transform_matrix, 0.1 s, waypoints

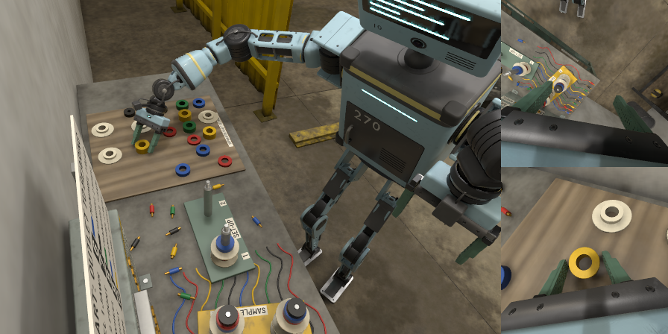R 579 -594 847, 62 19 -76, 29 -96 0, 62. L 506 268 1259, 0 0 -100, 0 100 0, 110. Base. Camera 985 259 1755, -51 -44 -74, -72 69 9
right matrix: 0.729 0.290 0.620 0.579 0.219 -0.957 0.190 -0.594 0.649 -0.003 -0.761 0.847; gripper: 0.062
left matrix: -1.000 0.001 0.002 0.506 0.001 1.000 -0.002 0.268 -0.002 -0.002 -1.000 1.259; gripper: 0.110
base: 0.000 0.000 0.000

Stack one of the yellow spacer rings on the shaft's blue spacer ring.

right matrix: 0.733 0.288 0.616 0.579 0.218 -0.958 0.188 -0.594 0.644 -0.004 -0.765 0.847; gripper: 0.022
left matrix: -1.000 -0.001 0.000 0.506 -0.001 1.000 -0.001 0.268 0.000 -0.001 -1.000 1.259
